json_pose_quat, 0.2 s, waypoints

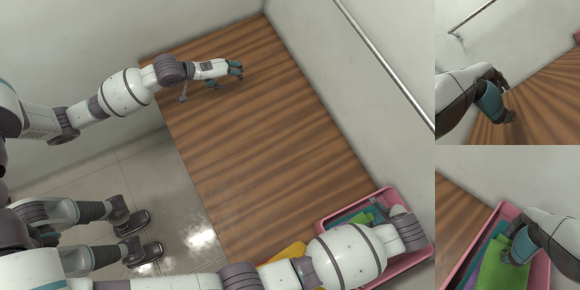R 901 -406 96, -25 0 -97, 97 0 -25, 42, tips 22 27 153, 30 90 154, 6 89 155. L 692 256 143, 48 -7 -87, -87 11 -49, 60, tips 21 -18 153, 30 -98 155, 6 -98 154. Base. Camera 396 -269 1148, 14 30 -94, 90 -43 0
{"right": {"position": [0.901, -0.406, 0.096], "rotation": [0.088, -0.701, -0.703, 0.089], "gripper": 0.042, "thumb": [0.022, 0.027, 0.153], "index": [0.030, 0.090, 0.154], "middle": [0.006, 0.089, 0.155]}, "left": {"position": [0.692, 0.256, 0.143], "rotation": [0.164, -0.639, 0.728, -0.189], "gripper": 0.060, "thumb": [0.021, -0.018, 0.153], "index": [0.030, -0.098, 0.155], "middle": [0.006, -0.098, 0.154]}, "base": [0.000, 0.000, 0.000]}

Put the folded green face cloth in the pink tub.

{"right": {"position": [0.910, -0.405, 0.096], "rotation": [0.075, -0.702, -0.704, 0.075], "gripper": 0.043, "thumb": [0.021, 0.027, 0.153], "middle": [0.005, 0.089, 0.155]}}
